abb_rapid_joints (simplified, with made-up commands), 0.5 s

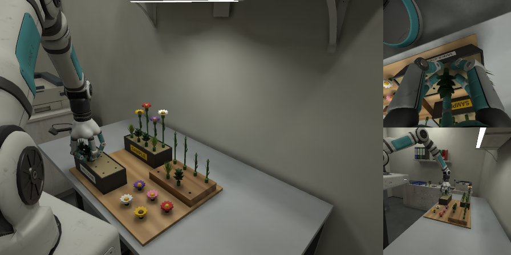R joints -40 48 90 0 42 40, 515 380 99, 0 0 -100, 100 0 0, 35, tips 0 -26 146, 24 -8 147, 15 20 147, -15 20 147, -24 -8 147. Torso joints 748. Camera -31 -310 589, 82 40 -41, 46 -89 4
MoveAbsJ [-39.7,47.7,89.7,0.1,42.5,39.7], v10, fine, tool0;
g_MoveTo 34.6;
Set_thumb [0.0,-25.9,146.5];
Set_index [24.1,-8.0,146.5];
Set_middle [14.6,20.2,146.5];
Set_ring [-14.9,20.2,146.5];
Set_little [-24.3,-8.1,146.7];
Set_torso [747.5];

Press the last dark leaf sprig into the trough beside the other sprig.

MoveAbsJ [-39.3,41.0,91.2,0.1,47.8,39.3], v150, fine, tool0;
g_MoveTo 52.6;
Set_thumb [0.0,-34.3,146.5];
Set_index [32.3,-10.6,146.6];
Set_middle [20.2,27.6,146.6];
Set_ring [-20.0,27.8,146.5];
Set_little [-32.4,-10.6,146.7];
